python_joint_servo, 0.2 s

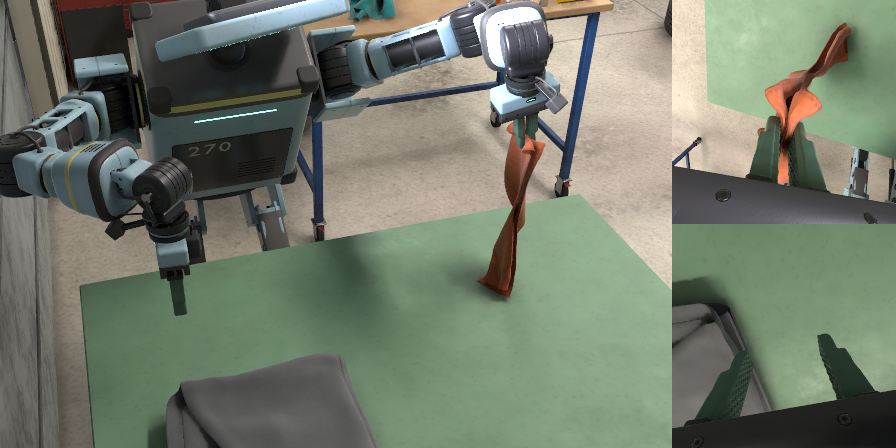R joints 133 33 -89 83 95 -95 -36, 598 -194 164, 9 -1 -100, -99 6 -9, 61. L joints 162 50 -114 70 101 -116 12, 522 468 305, -11 21 -97, -4 -98 -21, 9. Torso joints 350. Base. Camera 1702 -267 1091, -77 24 -59, 30 95 0
right.servo_j([2.321, 0.576, -1.561, 1.446, 1.653, -1.661, -0.633])
right.gripper.move(0.061)
left.servo_j([2.835, 0.864, -1.996, 1.221, 1.763, -2.030, 0.216])
left.gripper.move(0.009)
torso.move(0.350)
base.move(0.000, 0.000, 0.000)

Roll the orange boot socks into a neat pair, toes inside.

left.servo_j([2.880, 0.832, -2.081, 1.150, 1.773, -2.030, 0.167])
left.gripper.move(0.007)
